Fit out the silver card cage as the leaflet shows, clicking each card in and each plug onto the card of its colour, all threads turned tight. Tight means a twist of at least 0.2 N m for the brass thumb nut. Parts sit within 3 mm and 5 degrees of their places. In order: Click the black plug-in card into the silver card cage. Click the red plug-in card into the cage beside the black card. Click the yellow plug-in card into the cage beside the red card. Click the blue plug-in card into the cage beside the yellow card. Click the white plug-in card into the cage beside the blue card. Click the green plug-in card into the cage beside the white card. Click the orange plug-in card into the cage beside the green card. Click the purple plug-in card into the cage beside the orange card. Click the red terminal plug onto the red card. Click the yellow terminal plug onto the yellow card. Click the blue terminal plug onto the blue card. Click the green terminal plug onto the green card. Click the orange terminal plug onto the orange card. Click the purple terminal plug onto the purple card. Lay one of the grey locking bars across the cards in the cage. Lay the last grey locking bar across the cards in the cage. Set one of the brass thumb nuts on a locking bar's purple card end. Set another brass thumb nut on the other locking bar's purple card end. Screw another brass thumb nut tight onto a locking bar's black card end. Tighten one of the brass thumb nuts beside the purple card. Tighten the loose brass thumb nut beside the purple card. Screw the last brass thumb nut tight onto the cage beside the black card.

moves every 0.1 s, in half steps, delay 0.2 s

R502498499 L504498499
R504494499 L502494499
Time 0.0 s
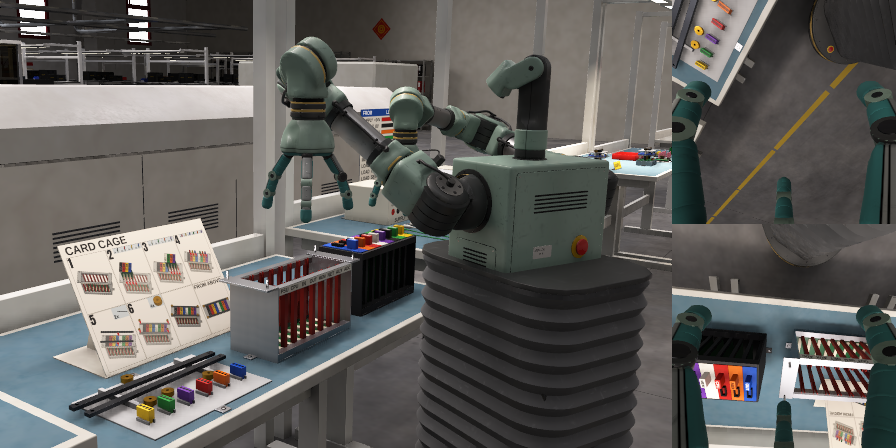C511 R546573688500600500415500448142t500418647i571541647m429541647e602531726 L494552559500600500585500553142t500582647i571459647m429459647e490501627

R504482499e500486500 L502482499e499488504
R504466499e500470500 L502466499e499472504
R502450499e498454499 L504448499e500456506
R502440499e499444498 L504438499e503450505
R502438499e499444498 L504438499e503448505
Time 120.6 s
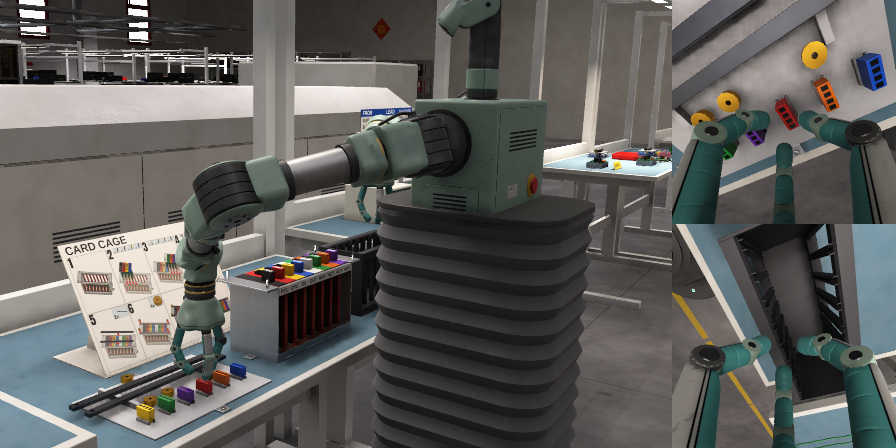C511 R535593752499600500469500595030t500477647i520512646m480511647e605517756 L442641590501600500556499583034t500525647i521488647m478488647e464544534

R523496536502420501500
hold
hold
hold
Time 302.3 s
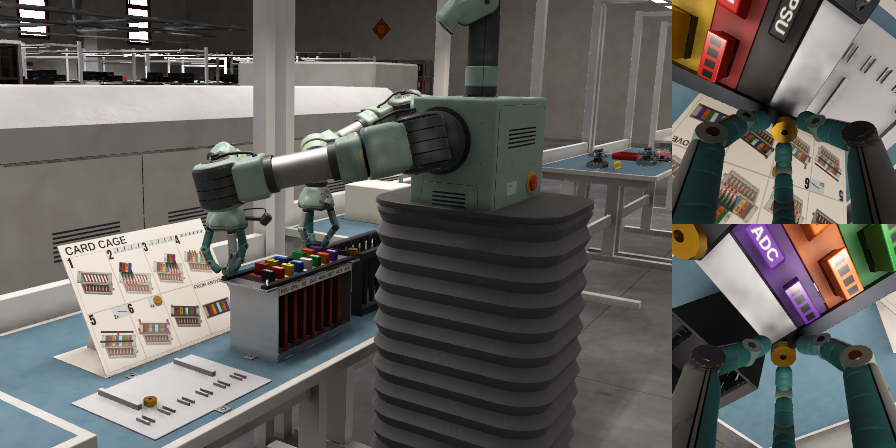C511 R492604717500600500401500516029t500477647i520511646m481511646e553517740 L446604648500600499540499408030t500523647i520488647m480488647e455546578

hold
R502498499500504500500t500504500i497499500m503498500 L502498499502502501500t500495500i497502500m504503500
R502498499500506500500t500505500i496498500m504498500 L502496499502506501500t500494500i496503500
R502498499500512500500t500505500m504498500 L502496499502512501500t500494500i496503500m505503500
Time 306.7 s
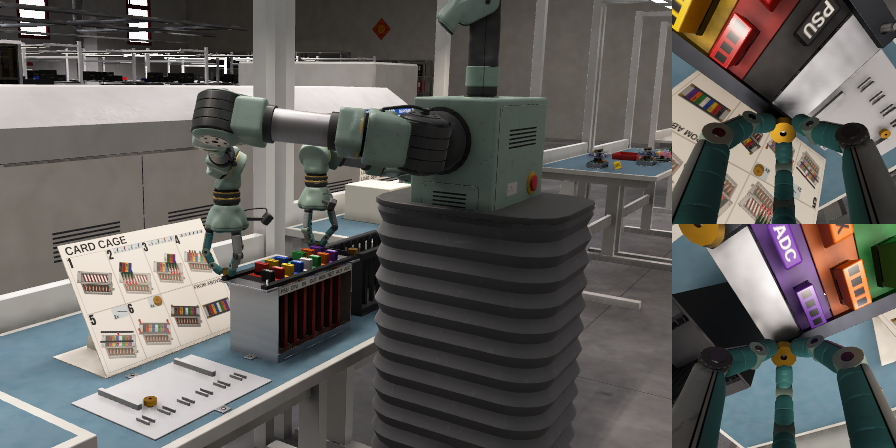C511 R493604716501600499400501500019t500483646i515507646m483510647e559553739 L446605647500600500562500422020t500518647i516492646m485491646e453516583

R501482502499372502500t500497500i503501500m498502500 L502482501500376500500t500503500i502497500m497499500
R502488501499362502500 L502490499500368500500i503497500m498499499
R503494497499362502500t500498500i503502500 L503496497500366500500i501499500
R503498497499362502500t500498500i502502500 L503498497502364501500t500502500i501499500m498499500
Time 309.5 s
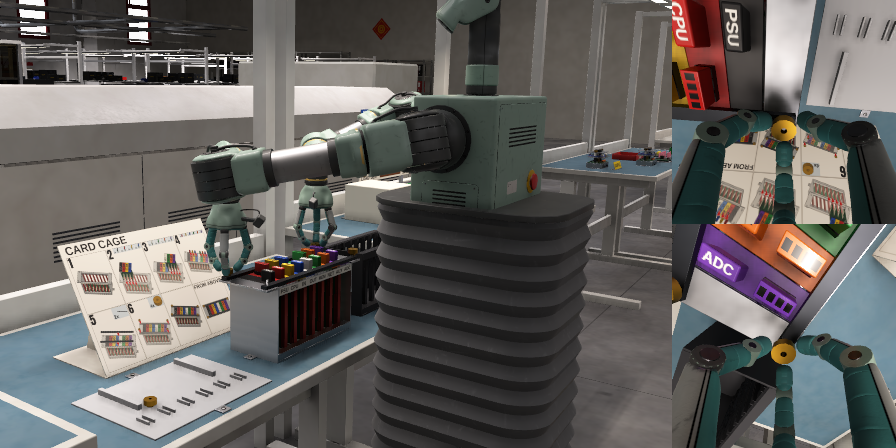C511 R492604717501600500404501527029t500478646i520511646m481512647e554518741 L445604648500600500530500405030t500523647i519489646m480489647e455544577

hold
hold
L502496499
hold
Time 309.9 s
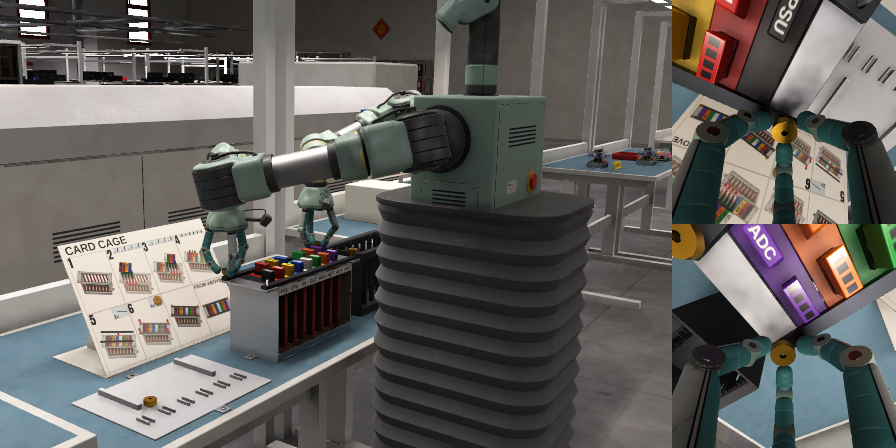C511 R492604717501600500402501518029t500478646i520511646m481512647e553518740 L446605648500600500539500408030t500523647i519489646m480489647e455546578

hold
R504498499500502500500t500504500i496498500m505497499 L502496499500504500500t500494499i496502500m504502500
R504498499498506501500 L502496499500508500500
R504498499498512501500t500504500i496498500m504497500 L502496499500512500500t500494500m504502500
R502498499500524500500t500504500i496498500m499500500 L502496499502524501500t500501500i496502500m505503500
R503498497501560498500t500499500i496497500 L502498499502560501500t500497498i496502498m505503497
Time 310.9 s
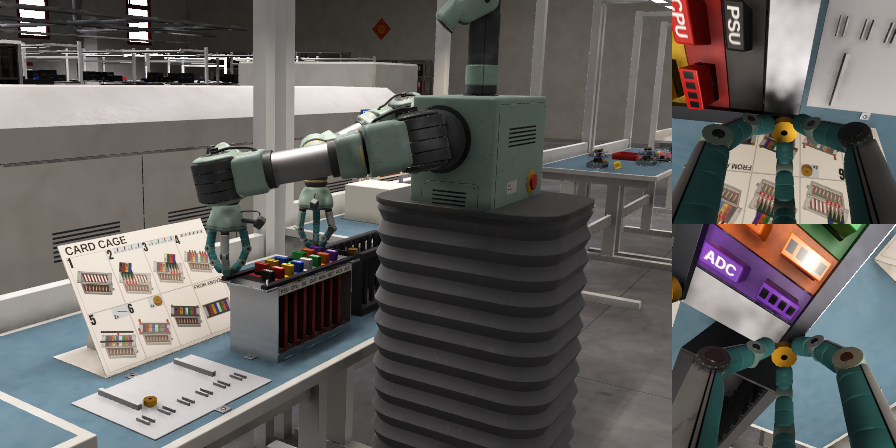C511 R492604717500600499434501575019t500483646i516506646m484510646e554520741 L446605648500600500473500404019t500518646i514490646m485491646e454542577

R504496499501634498500 L502496499500632500500t500488495i488511492m515508492
R504496499501634498500i481494490 L502496499500632500500t500487494i486512491m517509491
R504496499501634498500i480495490m517487490e501530502 L502496499500632500500t500486493i485513490m518509490
R504496499502634501500 L502496499499634502500
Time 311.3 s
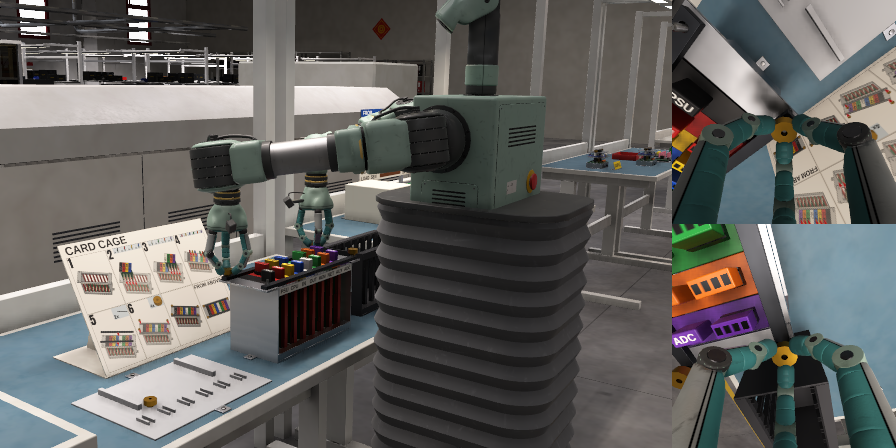C511 R492604717501600499513501599018t500484645i516505646m485511646e555523742 L446605648500600500410500456019t500517646i514490646m485491646e453536578

R504496499500636500500 L502496501499634502500
R505496497501636498500 L502494501500634500500
R505496497501634498500 L502496501500632500500
R505496497501634498500i480496490m516486490 L502496501500632500500
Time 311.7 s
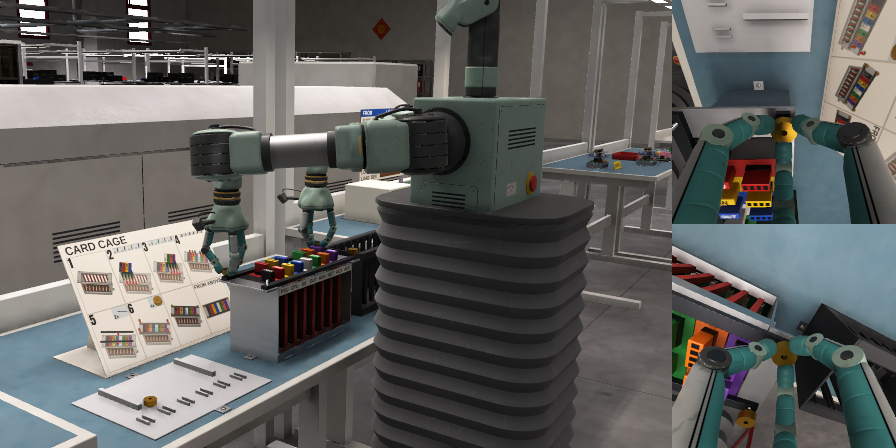C511 R492604717500600499578501563018t500483646i516505646m485510646e556528743 L446605648500600500404500529019t500517646i515490646m485491646e453532578

R505496497500634500500 L502496501502634501500i485514490m517510490
R505496497500634500500 L502496501502634501500
R504496495501634498500 L502496501502634501500
R504496495501634498500 L502496501499634502500
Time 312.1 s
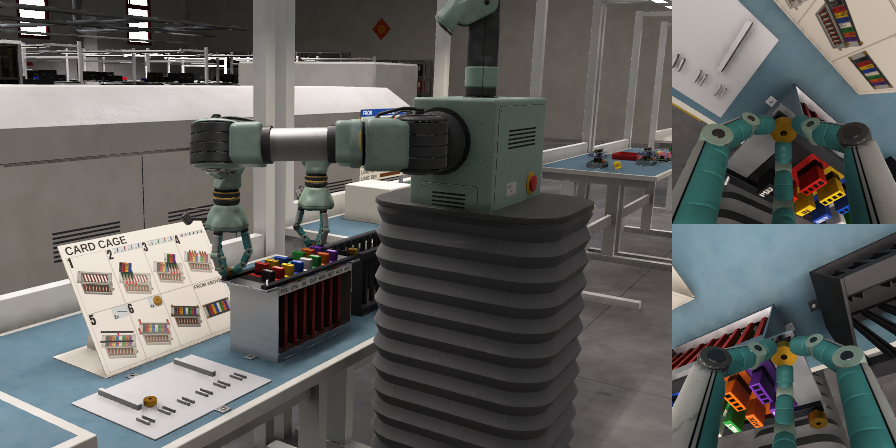C511 R492604717500600499598500483018t500483646i516506646m485510646e557532743 L446605648501600500458500591019t500517646i515490646m485491646e453527579

R504496495501634498500 L502496501499634502500
R504496495500634500500i480497490m517487489 L502496501500634500500
R501496496500634500500 L502496501502632501500i486515490
R501496496500634500500 L504496501502632501500
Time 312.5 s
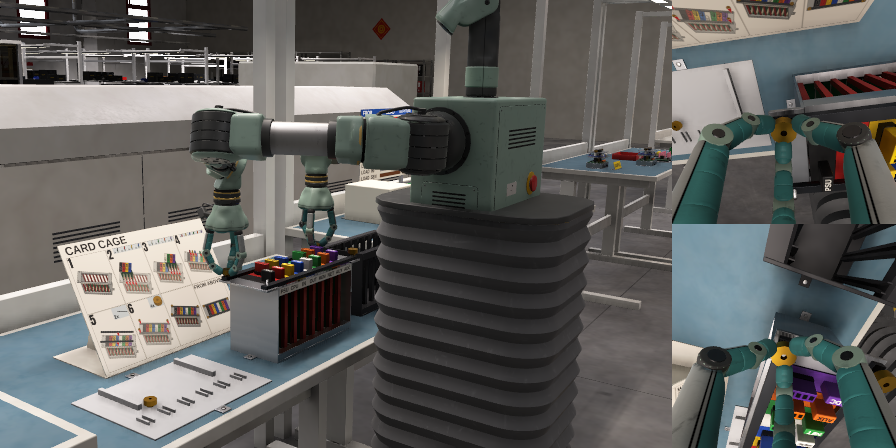C511 R493604717500600500542499409018t500483646i515506646m484509646e558537743 L446605648500600500551500586019t500517646i515490646m485491646e453523581

R501498496500634500500e498538491 L504496501502634501500
R501496496500634500500 L503496503500634500500
R501496496500634500500 L503496503500634500500
R501496498500634500500 L503496503499634502500
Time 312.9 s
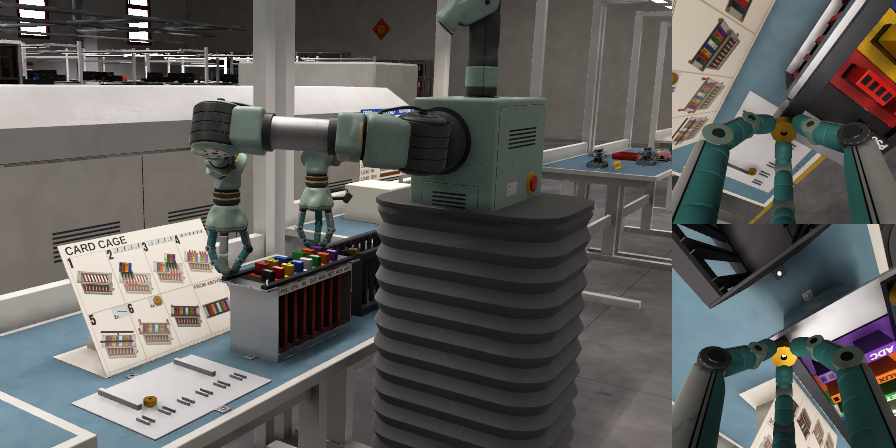C511 R493604717500600499469500405018t500483646i515507646m484509646e559544742 L446605648500600500596500530019t500517646i515491646m485491646e453520581

R501496498500636500500 L504496501499634502500
R501496498500636500500 L504496501500634500500
R501498498500626500500m519487488 L504496501500626500500m516510491
R500498500500586500500 L504496501500586500500
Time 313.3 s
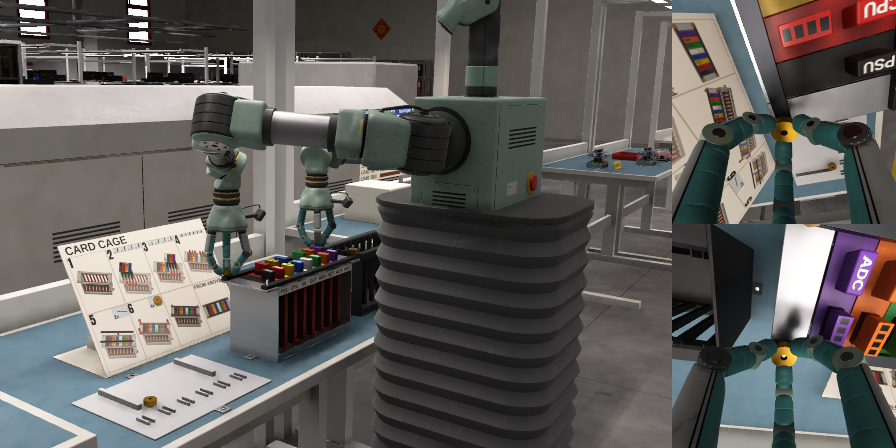C511 R493604717500600499407500462018t500483646i515507646m484509646e559550741 L445605648500600500585500448019t500518646i515491646m485491646e453517583

R500496500500542500500t501510495i484498492m516489490 L506496502500542500500
R502496501t501512494i482497491m518488489 Lt500490496i491511494m510507495
Rt501513494i481496491m519488489 Lt500489495i489512492m512508493
Rt501513494m519488488 Lt500487494i487513491m514509492
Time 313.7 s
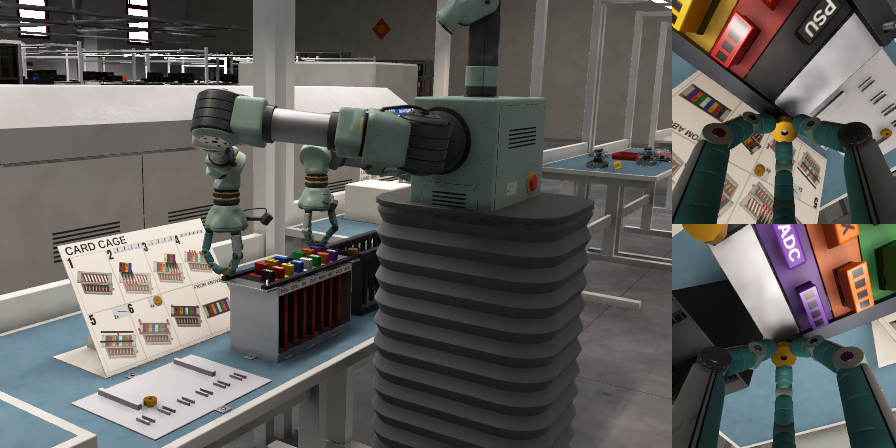C511 R493605716500600499400500500018t500483646i515507646m484509646e559553740 L445605648500600500559500419019t500518646i515491646m485492646e453516583

R502498501500498500500t500510496i486496494m515491492 Lt500489495i489510493m512507493
R502498501500496500500t500503499i495499498m505497498 L504498499500496500500t500496498i496504498m504502498
R502498501500486500500t500499500i501500500m499500500 L504498499500486500500t500501500i501500500m499500500
R502494501500448500500t500498500i502501500m498501500 L504492499500444500500t500502500i502499500m498499500
R502488501499404502500t500497500i502502500m498502500 L504486499500400500500t500503500i503499500m498499500
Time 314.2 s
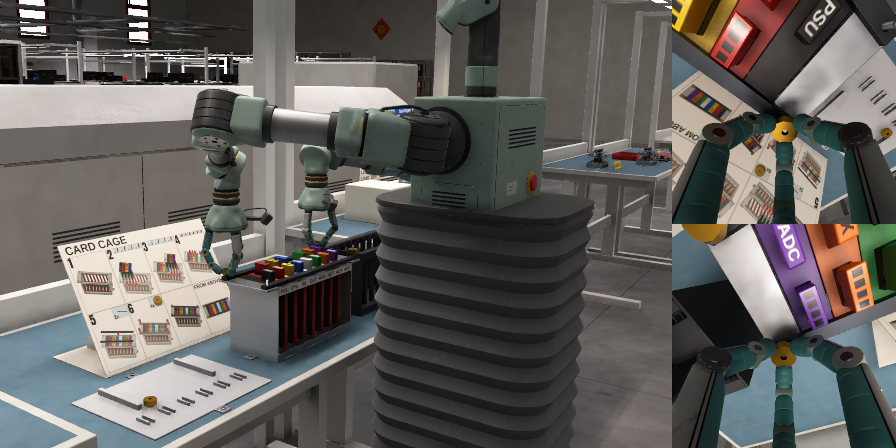C511 R493604716500600500400500494021t500481646i516507646m482510647e559553740 L445605648500600500564500423022t500520646i516491646m484491646e453516583

R502486501499376502500 L504486499500372500500
R502490499499368502500t500499499m499501500e494466507 L502492499500364500500i501499500
R503496497500368500500e493474502 L502496499500360500500
R503498497500368500500t500499500i502501500 L501498498500360500500
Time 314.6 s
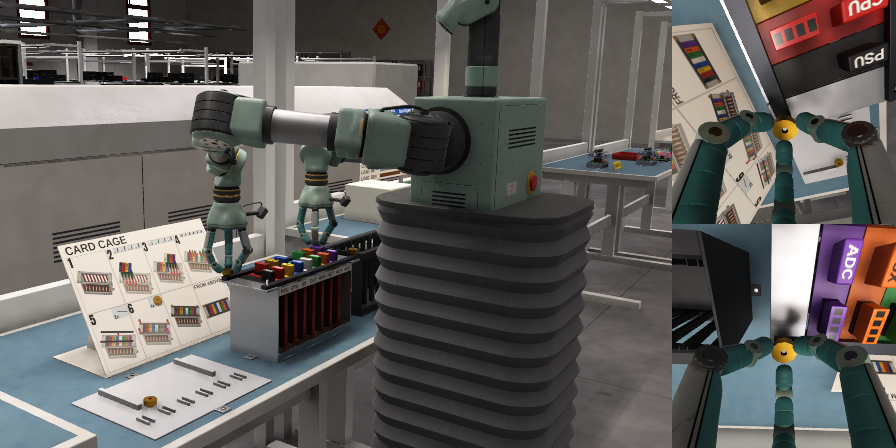C511 R492603717500600499424500434026t500479646i518509646m481511647e559546742 L446603648500600500598500480027t500522646i518490646m482490646e453518582

R502496499500368500500i502502500 L502498499500360500500
R502498501500368500500t500499501 L502498499500360500500m499500500
R502498501499366502500t500499501m499500500 L502496499500360500500i501499500m499499500
R502496499499366502500i501501500 L502496499500362500500
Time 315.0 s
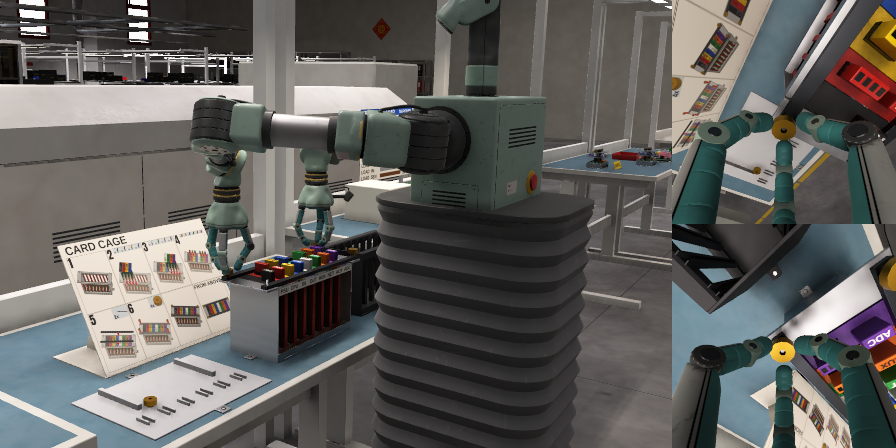C511 R492603717500600500510500400028t500478646i519510646m481511647e558541742 L446603648500600500569500572027t500522646i518490646m481490646e453521581

R504496499499366502500 L502498499500362500500m499499500
R502496499500368500500 L502498499502362501500t500501500i501499500
R502498499500368500500 L502498499500360500500i501500501
R502498499499368502500 L502496499500360500500i501500501
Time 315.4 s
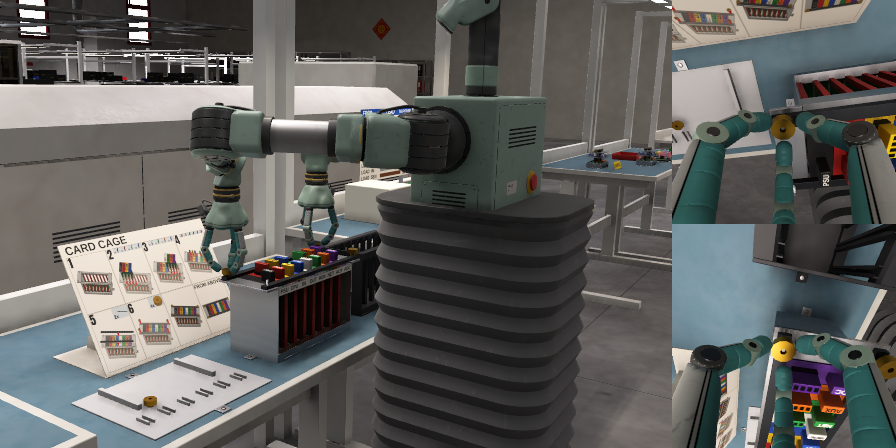C511 R493603717500600499575499434029t500477647i520511646m480511647e558535743 L446603648500600500499500600029t500522646i519489646m481489646e453524580

R502498499499368502500 L502498499500360500500
R502496501499368502500 L502498499500362500500
R502500499500366500500 L502498499500362500500
R502504499499366502500 L502498499500360500500
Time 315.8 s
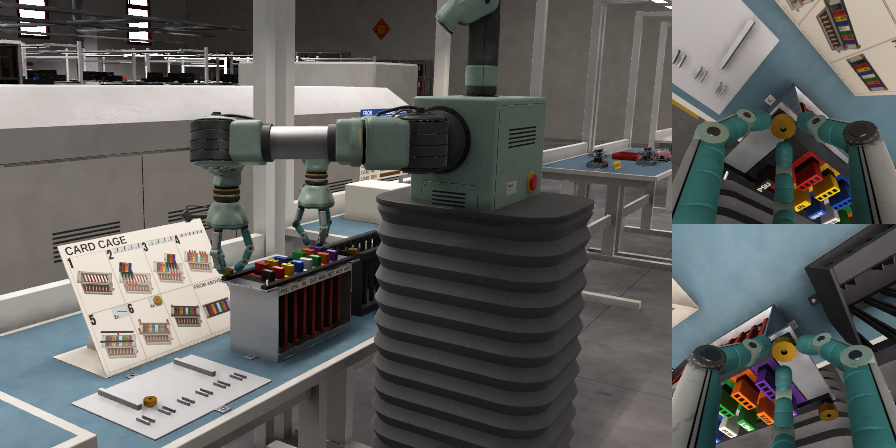C511 R493603717500600499598500522030t500477647i520511646m480511647e557530743 L446603648500600500416500554030t500523646i520489647m480489646e453529579

R502508499499366502500 L502502499500360500500
R502508499499376502500 L502506499500360500500
R502504499500414500500 L502506499500362500500
L502508499500370500500
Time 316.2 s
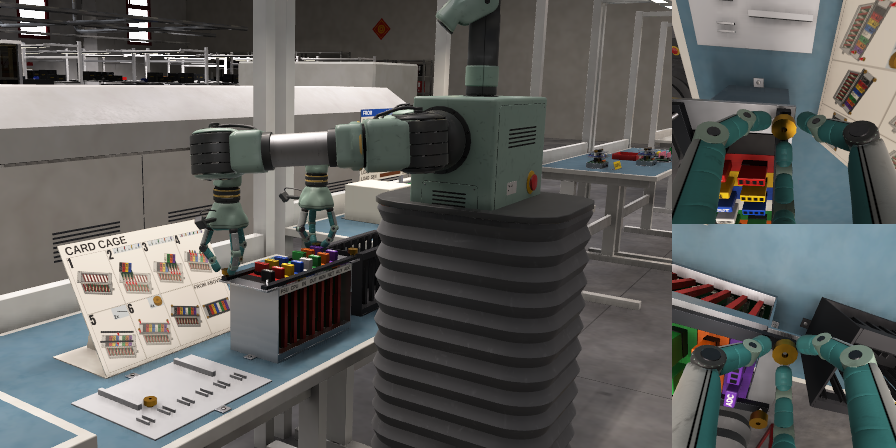C511 R493605717500600499551501586030t500477647i520511646m480511647e556526742 L446604648500600500405500468030t500523646i520489647m480489646e453534578

L502504499500410500500
L502500499500456500500
hold
hold
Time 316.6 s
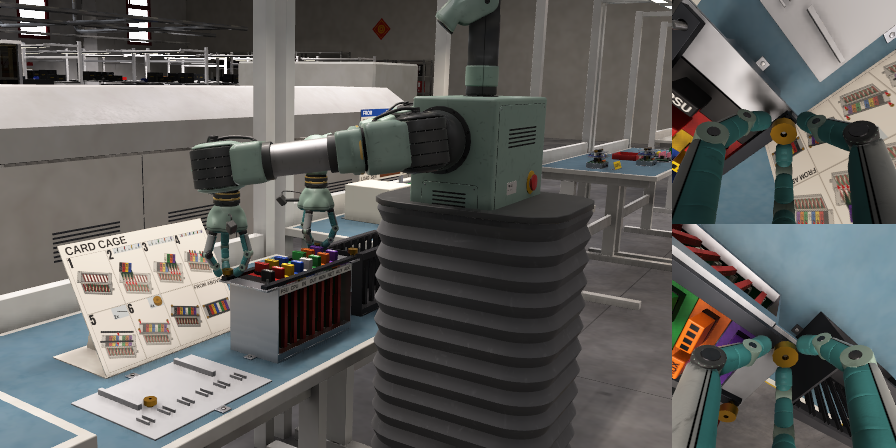C511 R492605717501600499542500591030t500477647i520511646m480511647e555525742 L446605648500600500433500426030t500523646i520489647m480489646e454538578

hold
Rt500505500i496498501m505498500 Lt500496500i495503500m504502500
hold
Rt500506500i496498500m505498500 Lt500496500i495503500m504502500
Rt500506500i494497500m502499500 Lt500496500i495503499m504503500
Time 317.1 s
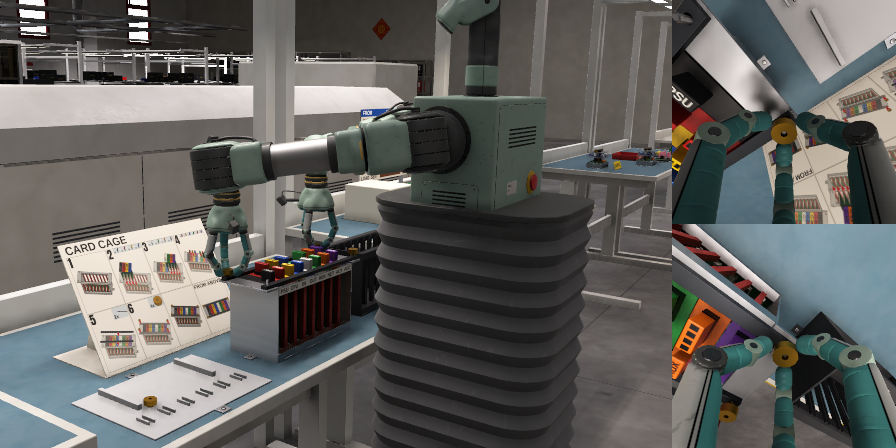C511 R492605717500600499542501591023t500481647i518510647m483510647e555525742 L446605648500600500433500426024t500520646i517491647m483490647e454538578

Rt500505498i493496497m506496497 Lt500497499i494503497m505503498
Rt500514492i481489489m518489489 Lt500487494i482510489m517510490
Rt500522486i472484479m528484480 Lt500479488i472516480m528516480
Rt500517490i477487485m523488486 Lt500476486i469518477m530517477
L504496499500502500500m530516478
